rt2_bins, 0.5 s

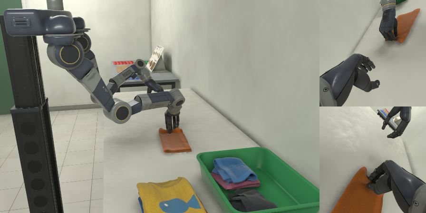R 509 105 820, 1 0 -100, 5 100 1, 5, tips 16 31 125, 21 52 126, 4 52 126, -13 48 122, -28 50 110. L 473 330 903, 0 0 -100, -81 58 0, 40, tips 15 -20 124, 21 -75 126, 4 -75 125, -12 -74 122, -28 -77 109. Base. Camera 233 -1191 1377, 16 94 -31, 98 -18 -1

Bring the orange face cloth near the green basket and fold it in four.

0 129 127 135 128 128 128 255 129 138 123 127 122 125 128 125 126 128 128 128 128 127 128 128 128 128 128 128 128 149 128 128 128 128 128 128 128 128 128 128 128 128 128 128 128 128 128 128
